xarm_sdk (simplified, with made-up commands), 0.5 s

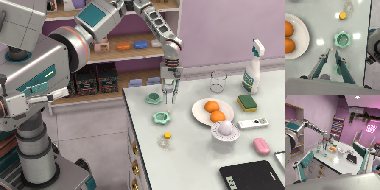R 376 -118 446, 33 94 -7, 87 -28 42, 144. L 507 440 75, 11 -17 -98, -84 -55 0, 27. Camera 1121 -798 1216, -41 66 -63, 84 54 2
right.set_servo_cartesian([376.1, -118.4, 446.5, 99.6, -65.0, 151.8])
right.set_gripper_position(849)
left.set_servo_cartesian([507.4, 439.7, 75.0, 179.9, -11.8, -56.7])
left.set_gripper_position(157)

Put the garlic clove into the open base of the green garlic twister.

right.set_servo_cartesian([375.8, -118.3, 446.6, 99.5, -65.0, 152.0])
left.set_servo_cartesian([510.7, 440.3, 74.5, 180.0, -11.9, -58.3])
